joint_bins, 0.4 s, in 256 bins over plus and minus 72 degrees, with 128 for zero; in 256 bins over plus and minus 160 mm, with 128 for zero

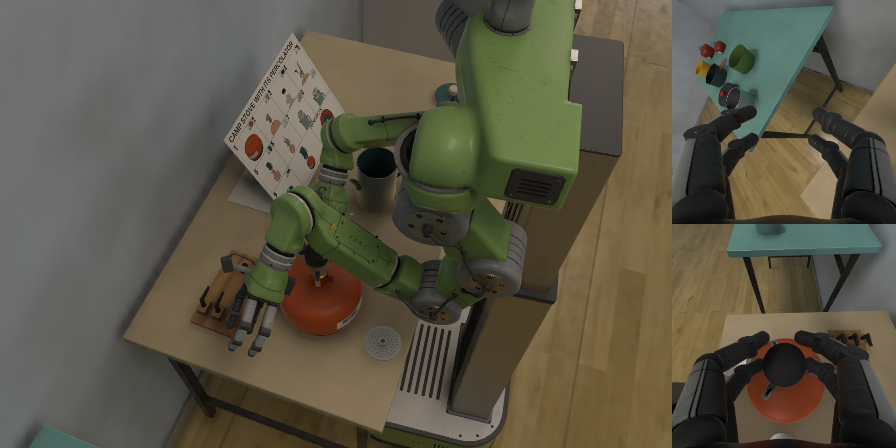R joints -31 -61 81 80 63 -86 59, 314 114 257, 7 73 -68, 100 -10 0, 26, tips 18 -23 144, 18 19 144, -18 31 146, -18 -32 146. L joints -2 -40 52 115 0 -128 136, 374 366 339, 26 70 -67, 42 -70 -57, 61, tips 18 39 147, 18 -39 147, -18 -39 147, -18 39 147. Torso joints 749. Base. Camera 59 766 1382, 17 -54 -83, -97 -26 -3

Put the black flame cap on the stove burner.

128 130 125 126 128 131 124 76 128 122 129 128 135 129 128 136 129 128 121 129 128 128 128 128 128 128 128 125 128 128 128 128 128 128 128 128 128 128 128 128 128 128 128 128
